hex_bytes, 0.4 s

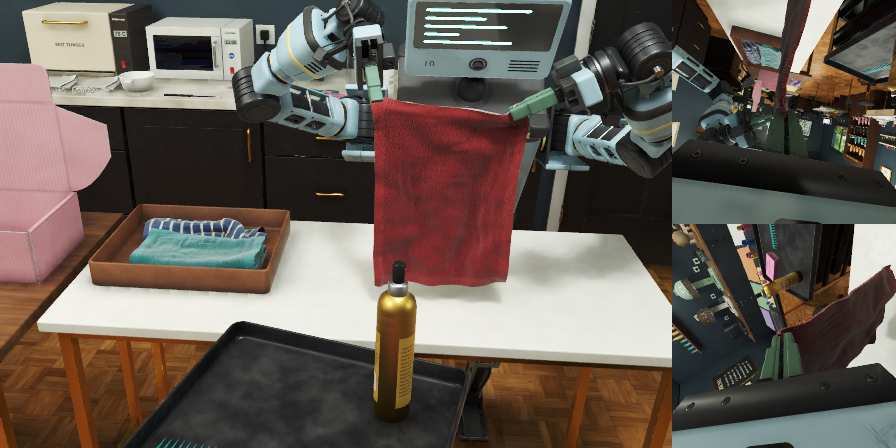R 70 287 1104, 12 55 -83, 6 83 56, 3. L 302 295 1062, -87 48 10, -11 0 -99, 3. Base. Camera 1477, 0 43 90, 100 -1 0

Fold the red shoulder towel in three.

839780900800800800F8681391D80A80881E7FEF84800800800
